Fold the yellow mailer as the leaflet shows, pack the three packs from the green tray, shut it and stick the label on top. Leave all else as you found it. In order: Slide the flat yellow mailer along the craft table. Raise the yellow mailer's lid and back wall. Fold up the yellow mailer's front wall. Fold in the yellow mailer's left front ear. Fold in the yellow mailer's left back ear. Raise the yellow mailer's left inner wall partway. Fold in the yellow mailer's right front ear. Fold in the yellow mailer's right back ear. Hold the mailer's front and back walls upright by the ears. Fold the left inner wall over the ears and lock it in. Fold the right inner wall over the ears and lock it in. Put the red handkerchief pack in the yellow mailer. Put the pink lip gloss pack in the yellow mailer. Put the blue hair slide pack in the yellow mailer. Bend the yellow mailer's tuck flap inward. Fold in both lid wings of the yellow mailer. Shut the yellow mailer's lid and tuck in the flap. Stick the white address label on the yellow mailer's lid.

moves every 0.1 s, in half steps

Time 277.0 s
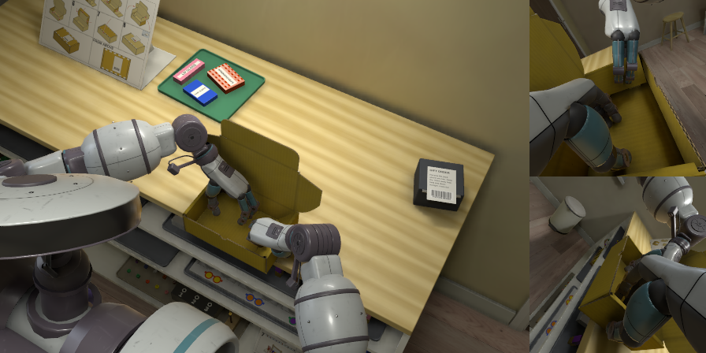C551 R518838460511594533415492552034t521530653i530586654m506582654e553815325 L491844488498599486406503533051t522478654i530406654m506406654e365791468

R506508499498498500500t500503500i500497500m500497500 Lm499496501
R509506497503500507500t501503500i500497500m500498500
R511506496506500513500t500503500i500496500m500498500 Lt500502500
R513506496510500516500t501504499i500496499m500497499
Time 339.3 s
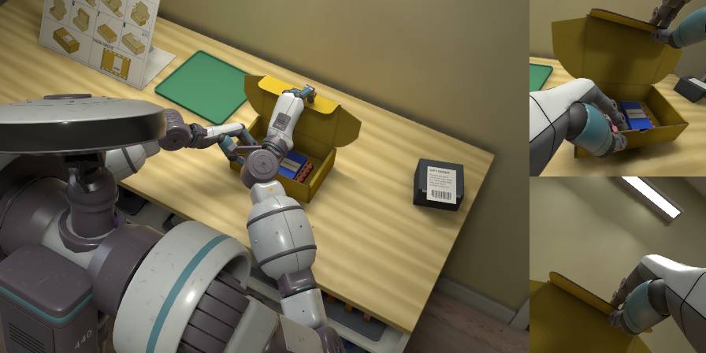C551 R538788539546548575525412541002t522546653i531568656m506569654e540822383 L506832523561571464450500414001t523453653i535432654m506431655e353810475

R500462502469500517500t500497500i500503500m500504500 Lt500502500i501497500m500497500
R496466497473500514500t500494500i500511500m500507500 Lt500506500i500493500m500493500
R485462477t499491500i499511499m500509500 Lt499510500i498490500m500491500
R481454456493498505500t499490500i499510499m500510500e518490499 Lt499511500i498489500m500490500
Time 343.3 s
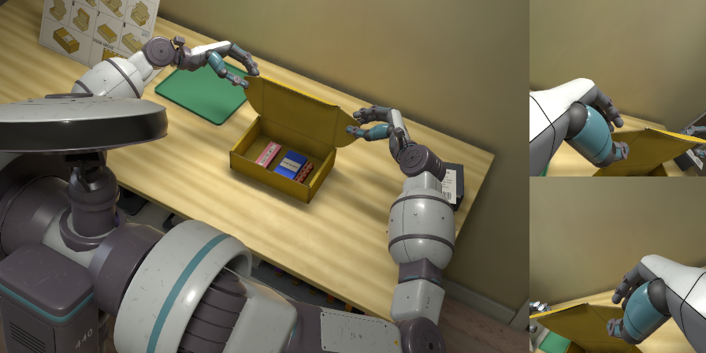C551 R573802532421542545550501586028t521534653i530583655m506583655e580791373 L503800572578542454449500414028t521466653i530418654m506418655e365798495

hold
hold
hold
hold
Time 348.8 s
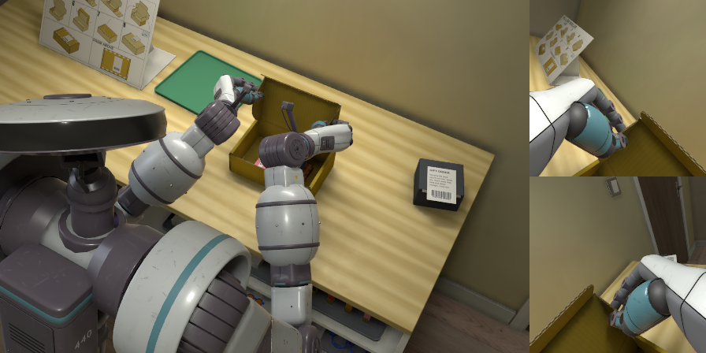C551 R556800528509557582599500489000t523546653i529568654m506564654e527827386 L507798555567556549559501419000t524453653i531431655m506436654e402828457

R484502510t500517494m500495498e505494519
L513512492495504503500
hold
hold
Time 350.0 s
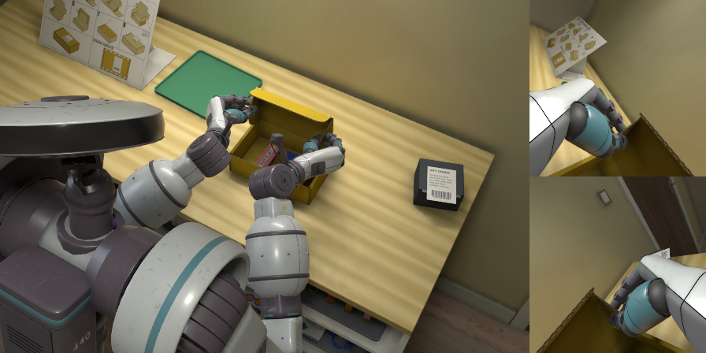C551 R551805519511538592599499488000t521545653i529568654m506565655e523831370 L503803545573537558562502422000t524453653i531432654m506435654e389832447

R480562485520494501500t502518494 L498570475509506483500
R485566490518494501500 L499576484508506485500
R491566492516494503500e476508449 L498576489506506487500e467508452
R495558491514494502500e482504459 L497568493506504489500e471504465
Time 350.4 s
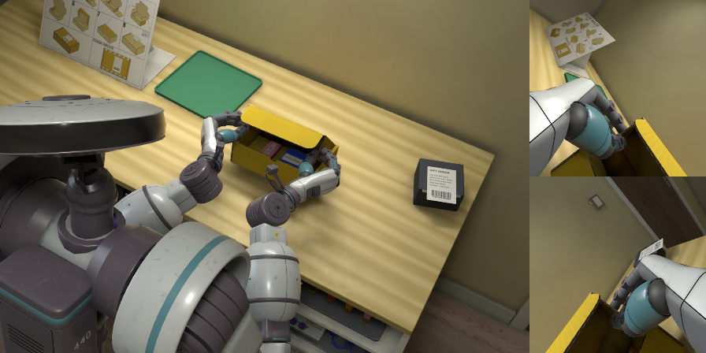C551 R550814516511525596599499489000t518545653i530567654m506565655e515835358 L500812542576523560561502421000t520454653i531433654m506435654e382835434

R497538495508496503500e494502475 L501546496501504494500e482500483
Re501500492 L504528499496504499500
Rt507519494 L508516503
hold
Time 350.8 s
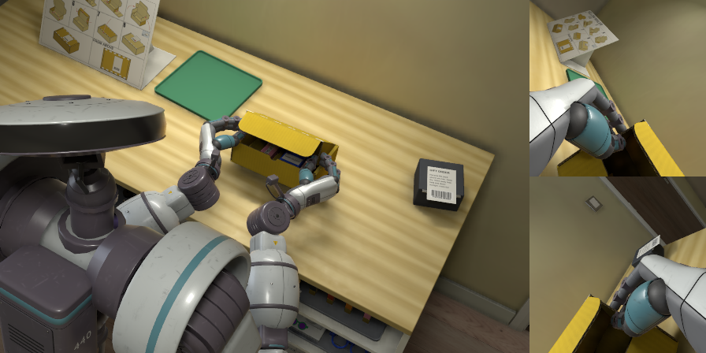C551 R550818514511519598599500489000t517545653i530565653m506566655e513835354 L499816541578517560561501421000t520454653i531435653m506434655e379836431

hold
Rt506515495i500493498m500494497 L508516501493500505500
R497508504t502506498i500497499m500498499 L508516501493498505500
Rt500499500i499500500m500501500 L508516501493496505500
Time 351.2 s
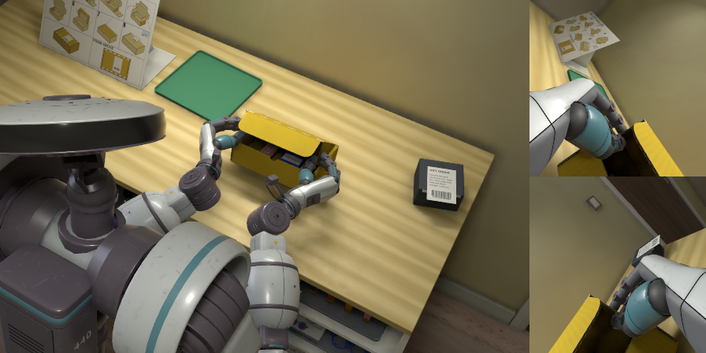C551 R550818514510519598599500489001t517544653i530565653m505566655e513835354 L499816541577518562562501422000t519454653i531435653m506434655e380836430

R500508502i499501500 L508516501495494505500
Rm500501500 L508514501495494503500
R500508498t501500500i500501500m500501500 L508514503495494503500
R491508480t501498500i500503500m500503500 L506514503495494503500e511500506
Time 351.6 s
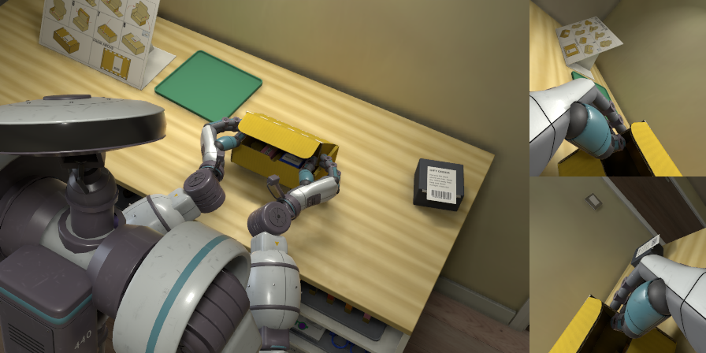C551 R549819513509521597600500490005t517542653i529567653m506568656e514835353 L499816541573518565566501425000t519454653i531435653m506435654e384836428

R486510459498498500500t502495499i501509500m500509499 L506512503495494505500e505498517
R496506447496490499500t503492500i501514501m500513499 Le501496516
R519498444492480499500t503491500i500514501m500513500
R545496448488470500500t502489500i500512501m500511500 L504508501495500503500
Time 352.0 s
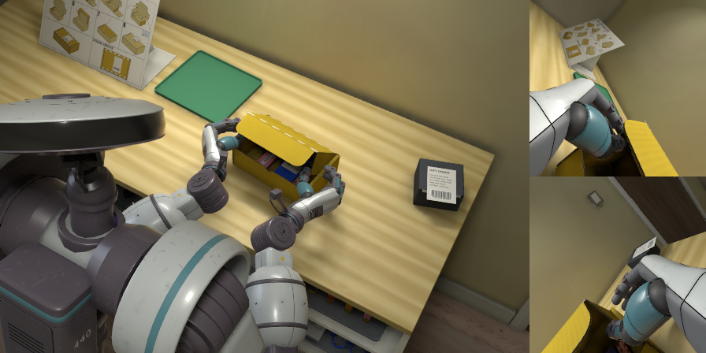C551 R549819503501524597600500499037t521525654i530582654m505582655e519832342 L500817541572519567568500426000t519455654i530437653m506436654e385836430

R560494453486464500500t502492499i500510500m500510500e632436420
R561480463485464495500t501497498i500510500m500510500 L497508506t505478492i499504498m500504498
R551466470479466491500t498508498i500506500 Lt503476492i499504498m500503499
R537448482476472484500t496517498
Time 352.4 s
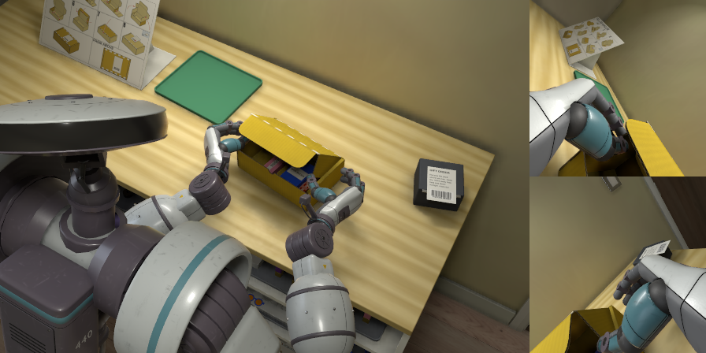C551 R558815497482536591598497521060t523512653i530593654m505593655e545819331 L500817541572520567568500427000t522458654i529440651m506440652e385836429

R522438489473474479500t495519498 Lt501475492i500503499
R503436505471476477500t499507500e632394525 Lt501479493i500506497m500504498
R500434510471478477500t500502501e618398537
R500434512471480477500e598404544
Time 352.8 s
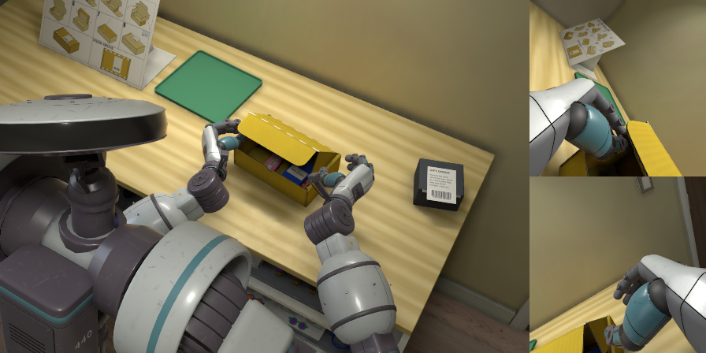C551 R559803497476556579592488537050t521523652i530593654m505593655e572799333 L500818541571521567568500427000t522457654i530440651m506439652e385836430

R500436512471480477500t500500501 Li500506498
R498436512471480477500
R491446517471480477500
R477458529471480477500
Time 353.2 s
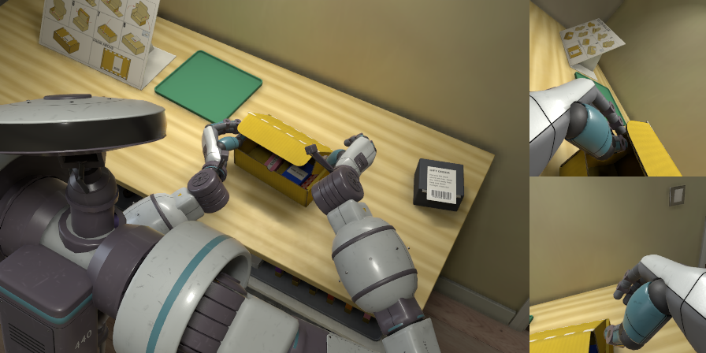C551 R558791499477574563584483552050t521523653i530593654m505593655e585783344 L500818541571521567568500427000t522457654i530440652m506439652e385836430

R463472541473480477500
R451486551473482477500
R446492556474482475500e499492619
R444496560472482475500e494488625
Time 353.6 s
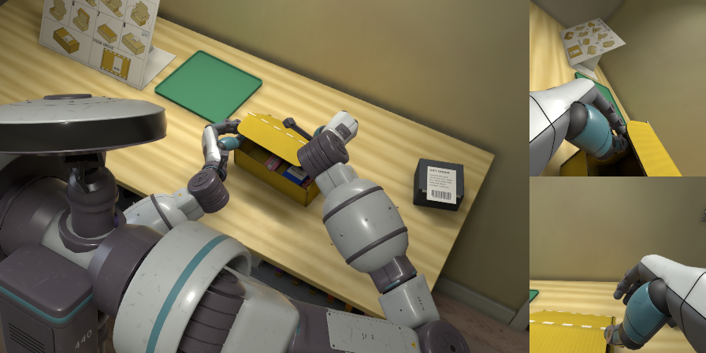C551 R548789509483588544573481566050t521523653i530593654m505593655e588781365 L500818541571521567568500427000t522457654i530440652m506439652e385836430

R442496559473480477500e488484626
R442498557473482477500e482484623
R442498557473482477500e476480622
R438498557473482477500e470476623
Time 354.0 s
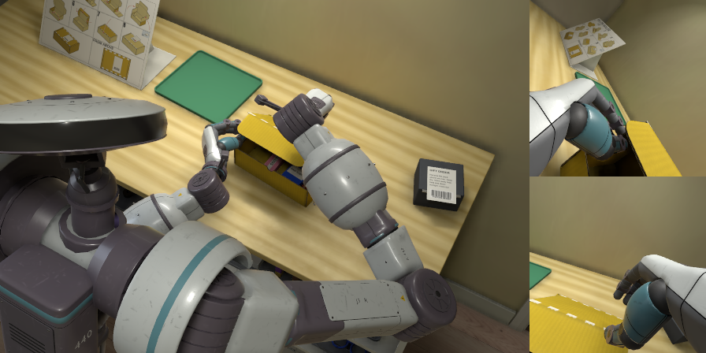C551 R537789520493597525561485578050t521523653i530593654m505593655e585777390 L500818541571521567568500427000t522457654i530440652m506439652e385836430

R433506554473482477500e463474618
R433514548477484480500
R441514539481486483500
R464512521 Lt501480494i499507497m501505498
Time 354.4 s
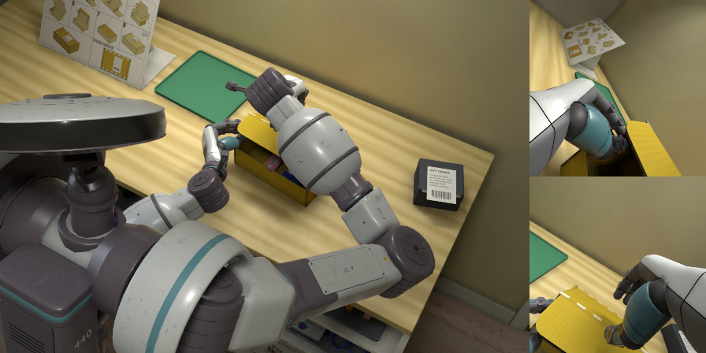C551 R526791528503599510551490585050t521523653i530593654m505593655e577773411 L500818541571521567568500427000t522457654i530440651m506439652e385836430

hold
R502502498500500500500
hold
R500502500 Lt501485495i500505498m500504498
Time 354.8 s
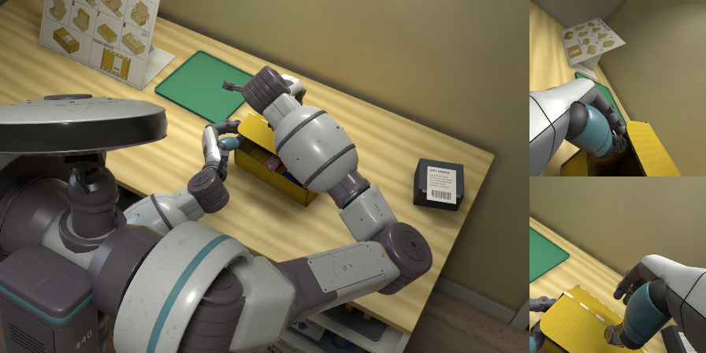C551 R524792529505600508550491586050t521523653i530593654m505593655e576773413 L500818541572521567568500427000t522458654i529440651m507439652e385836430

R497512493498508502500 Lt500495498i500502499m500501499
R494524485493516505500 L498502502t500501500i500499500m500499500
R493536479491520507500 L496502501
R495538479493520505500 Li500498500m500499500
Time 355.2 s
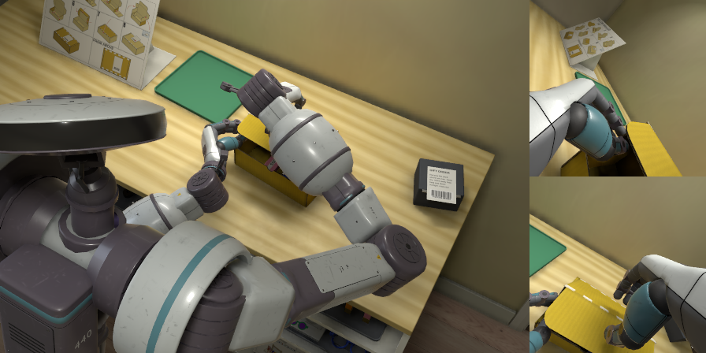C551 R523797525502600503559496580050t521523653i530593654m505593655e574776414 L499818541572521567568500427001t522461655i529439651m507439652e384836430

R498538486495514503500e492516497 L496500501t500499499m500498500
R497534493 L492500497t500502499i500497500m500496500
R500522498 L481502483t499504499i500491502m500490501
L469504469500502500500t499507499i500486503m500486502e459498477
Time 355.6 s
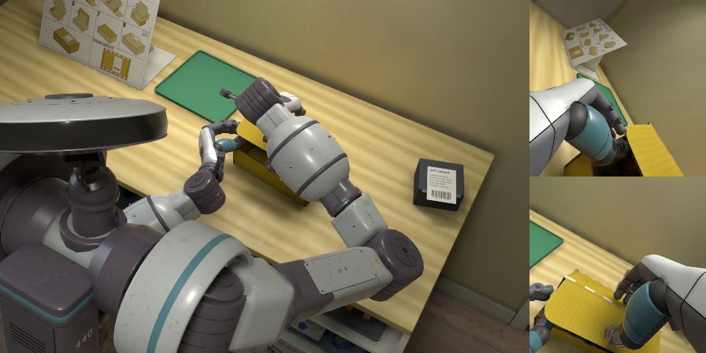C551 R523803524501600502563498578050t522523653i530593654m505593655e573779413 L497819539572521567568500427011t522463654i529432652m507431653e383836429

R500500500 L458504473500510502500t499507500i500483503m499485502e429492490
L454500486500520502500t499507499i500484501m499486501e404482515
L457498505497530504500t500506500i500488501m499489501e386468542
L460496520497536506500e378452567
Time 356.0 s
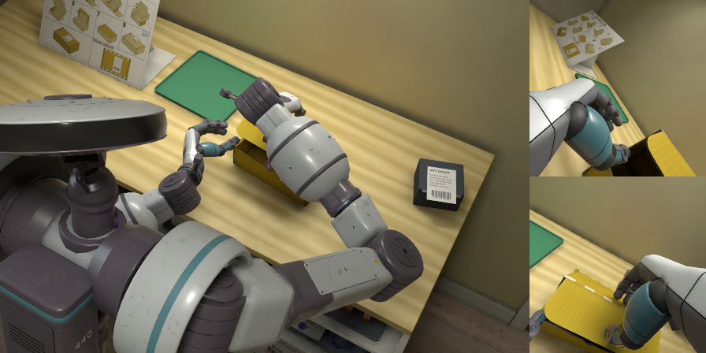C551 R523802524501600502563498578050t521523653i530593654m505593655e573779413 L488819537580523555556501417037t521472653i529413655m506414655e365833431

L463492528497540506500t500502500e375438585
L463494526497540506500e375424593
L465494527497540508500m500499500
L469490527497540508500
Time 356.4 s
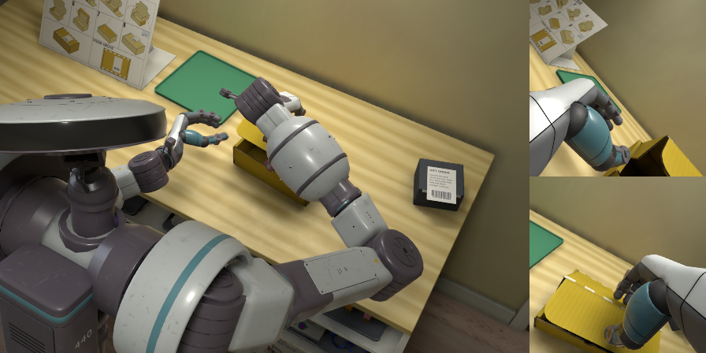C551 R523802524501600502563498578050t521523653i530593654m505593655e573779413 L482818541591528531532501405040t521473653i529412655m505412655e341819448

L477488529498538512500
L487486530499534518500
L503484531500528526500
L515482531503524531500e478388622
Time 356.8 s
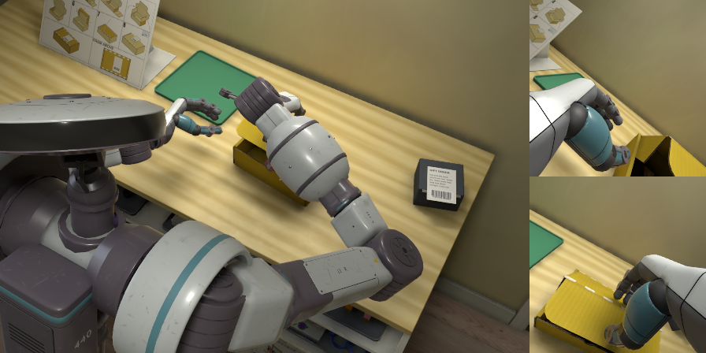C551 R523802524501600502563498578050t521523653i530593654m505593655e573779413 L481816546591541510510504401040t521473653i529412655m505412655e328798470

L522480530504522535500e496394615
L522480530504522535500
L522480530504522535500
L522482528504522535500
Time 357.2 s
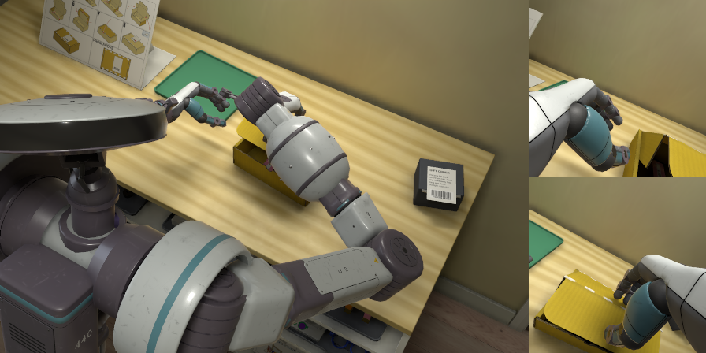C551 R523802524501600502563498578050t521523653i530593654m505593655e573779413 L485814551579561500493508401040t521473653i529412655m505412655e329780490

L522480528504520535500
L524482526502520535500
L526482527502522535500
L526482525504522535500
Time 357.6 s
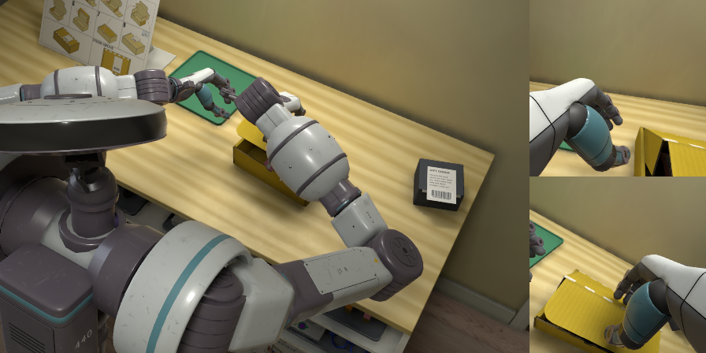C551 R523802524501600502563498578050t521523653i530593654m505593655e573779413 L488811556564576493479508403040t521473653i529412655m505412655e336767503

L526482525505520533500e548452552
L526482525505520533500
L526482527505520533500
L526484525505522533500
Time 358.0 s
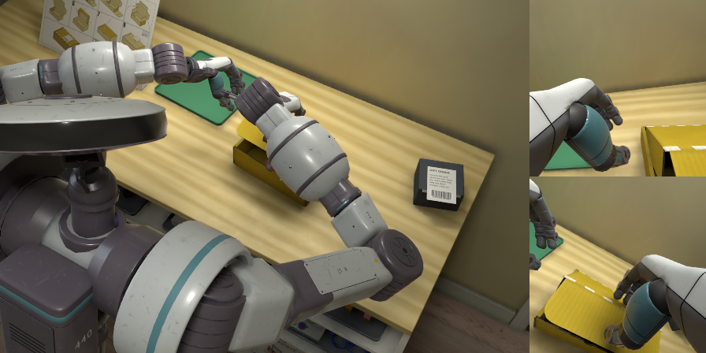C551 R523802524501600502563498578050t521523653i530593654m505593655e573779413 L493808562541591488462505408040t521473653i529412655m505412655e347759513

L531486523505524531500
L535488522508526528500
L542492517509530520500
L547496512508536511500
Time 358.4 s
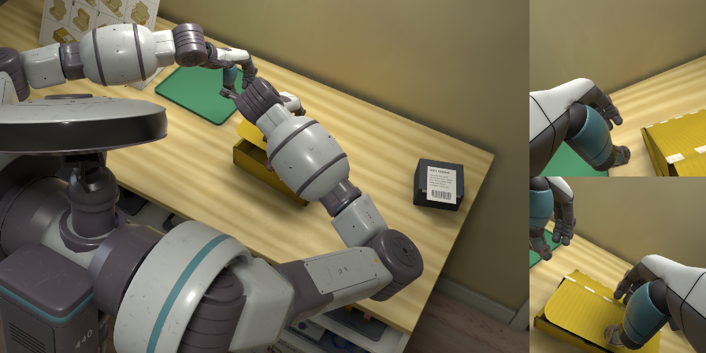C551 R523802524501600502563498578050t522523653i530593654m505593655e573779413 L500807565522597487444502417040t521473653i529412655m505412655e359754519

L549498510507538505500
L551498508506538503500e548488516
Rt499500500 L551498508506538501500e548488516
L551498508508538501500e550490514
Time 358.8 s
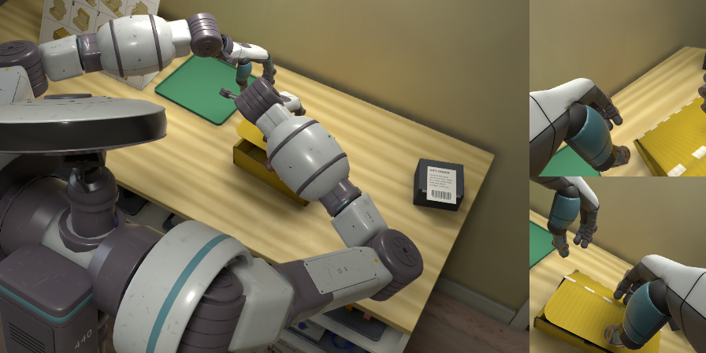C551 R523802524501600502563498578050t521523653i530593654m505593655e573779413 L510806567516598486423504436040t521473653i529412655m505412655e370751523

L550502506508538501500
L552498506508540501500
L550500506506540501500
L552500506506538501500
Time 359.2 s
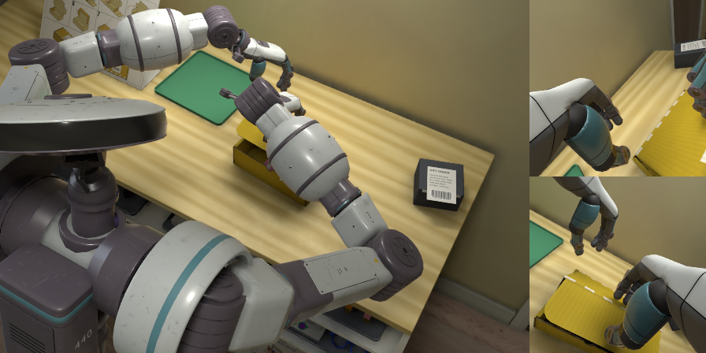C551 R523802524501600502563498578050t521523653i530593654m505593655e573779413 L519807568511599487410505457040t521473653i529412655m505412655e382751525

L552500506506538501500
L552498506508538501500
Rt501500500 L548504502508538501500
L545508495508538501500
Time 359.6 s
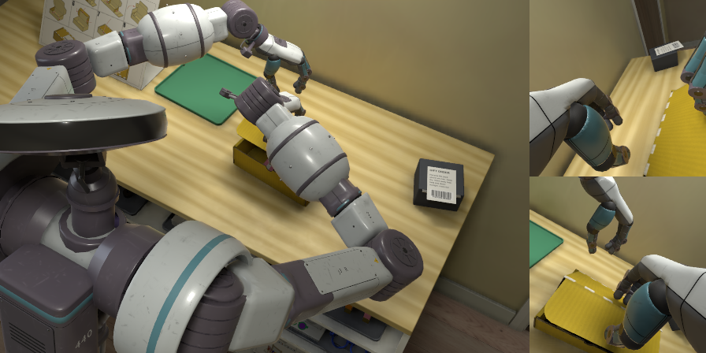C551 R523802524501600502563498578050t521523653i530593654m505593655e573779413 L529807569507599490402505483040t521473653i529412655m505412655e397752525

L541518482506540501500e564504494
L539524474508540501500
L536530467508538501500
Rt500501500 L532532465508538501500
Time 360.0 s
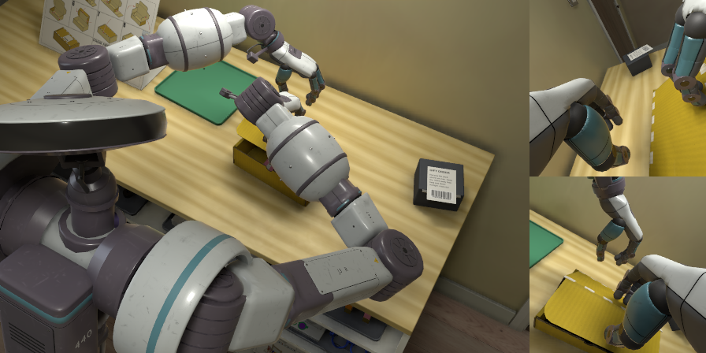C551 R523802524501600502563498578050t521523653i530593654m505593655e573779413 L538812563503600494401504514040t521473653i529412655m505412655e409754523

L532532465506538501500
L532530465506538501500
L534532463506538503500
L532534465508536503500
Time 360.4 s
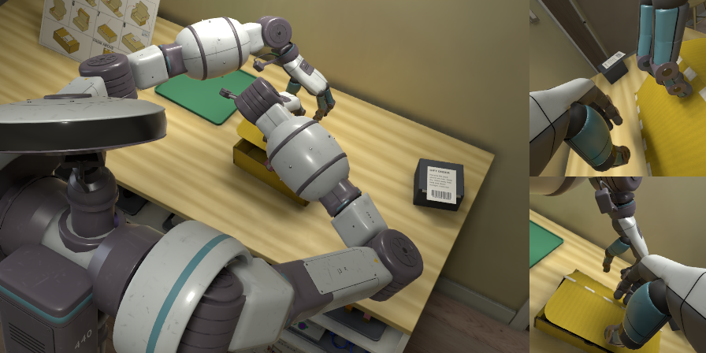C551 R523802524501600502563498578050t521523653i530593654m505593655e573779413 L544818556501600497409502541040t521473653i529412655m505412655e421757520

L525544468506530503500
L514558474504522501500e533516485
L503566482502512500500
L496560489
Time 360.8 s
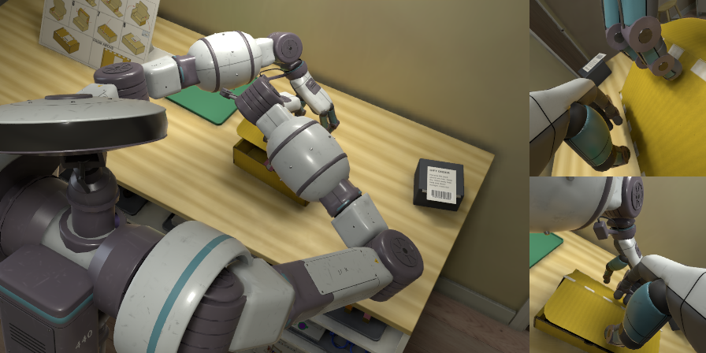C551 R523803524501600502563498578049t521523653i530593654m505593655e573779413 L547828552500600500415500553040t521473653i529412655m505412655e429760517

Rt500499500 L493538495
hold
L500500500
hold
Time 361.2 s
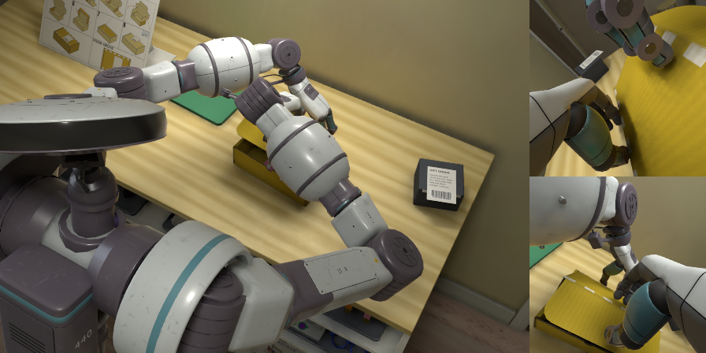C551 R523802524501600502563498578050t521523653i530593654m505593655e573779413 L546833551500600500415500553040t521473653i529412655m505412655e429763516

hold
hold
hold
R496504499507500493500 L496500499
R492510499517498484500 L492500499
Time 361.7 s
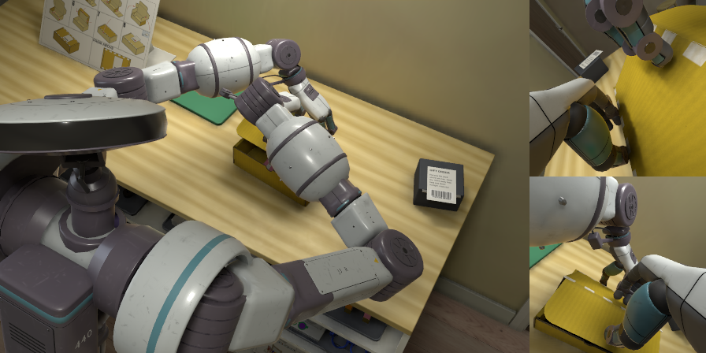C551 R523802524503600503563496578051t521522653i530593654m505593655e573779413 L546833551500600500415500552040t521473653i529412655m505412655e428763516

R488516496526498480500 L490500498
R490522496530500478500 L490500498500498500500i501500499
R498532500530500478500t501501500e502520472
R503540507526500480500e502518476
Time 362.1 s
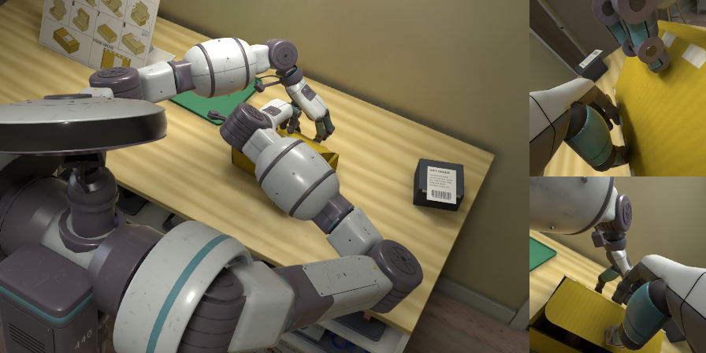C551 R522805524515597519560476576051t521522653i530593654m505593655e573783408 L544833551500600500414500552040t521473653i530411655m505412655e426763517

R512544514e499514484
R517546521t500502500e495512491 Li500501500
R515530519500500500500
Rt500503500
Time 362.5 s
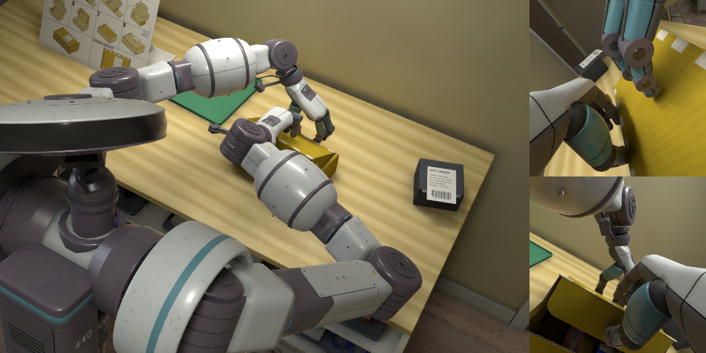C551 R524813527521594527558466574052t522521653i530593654m505593655e573785406 L544833551500600500414500551040t521473653i530412654m505412655e426763517

Rt500504500
Lt501500501
R502506500 Li501501501
R496516497507500495500t500505500
